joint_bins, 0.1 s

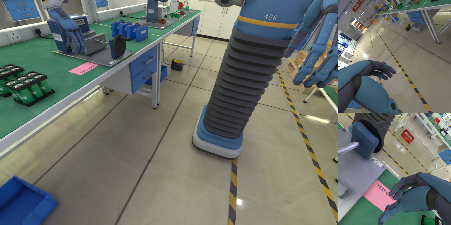R joints -43 109 23 66 136 -80 -110, 607 -855 899, -1 -23 -97, 4 97 -23, 48, tips 15 10 144, 23 73 142, 6 73 142, -10 74 137. L joints 87 22 -67 98 51 -98 65, 777 -36 1068, 0 0 -100, -100 0 0, 116, tips 15 27 139, 23 -111 142, 6 -111 142, -10 -112 137. Torso joints 321. Camera 1154 -184 1181, -72 -21 -67, -35 93 8

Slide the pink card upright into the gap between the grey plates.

124 129 129 125 130 128 124 105 128 128 128 128 128 128 128 128 128 128 128 128 128 128 128 128 128 128 128 255 128 128 128 128 128 128 128 128 128 128 128 128 128
